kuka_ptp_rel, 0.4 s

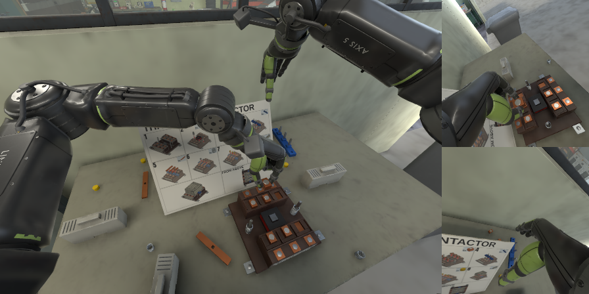R joints 108 23 -79 80 -108 90 -125, 580 -81 326, 0 0 -100, 100 0 0, 96, tips 15 -12 123, 21 106 124, 4 106 125, -13 107 122, -28 104 102. L joints 100 24 -89 114 94 -53 33, 345 -81 196, -21 -10 -97, -43 90 0, 6, tips 16 -31 124, 16 -59 125, 6 -45 63, -10 -43 55, -22 -42 51. Torso joints 412. Base. Camera 106 8 535, 71 7 -70, 9 -100 0

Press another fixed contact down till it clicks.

L: PTP_REL {A1 -5.53, A2 -14.57, A3 -6.10, A4 -3.93, A5 -16.69, A6 4.31, A7 14.26}
L: GRIP(0.0)
